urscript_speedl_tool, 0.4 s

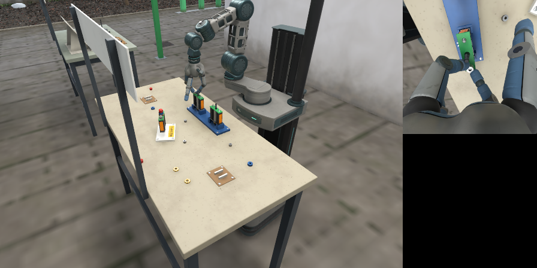R -46 607 1259, 0 100 1, -91 0 42, 9, tips 0 -14 157, 107 0 151, 0 14 157, -108 0 151. Base. Camera 732, -1 58 81, 100 2 0

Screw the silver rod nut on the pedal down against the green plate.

speedl(in_tool([0.000, 0.000, 0.002, -0.01, 0.01, -0.94]), a=5)
rq_move(227)
set_thumb([0.000, -0.027, 0.008])
set_index([-0.001, 0.000, 0.003])
set_middle([0.000, 0.035, 0.011])
set_ring([0.004, 0.000, 0.000])
set_base([0.000, 0.000, 0.000])
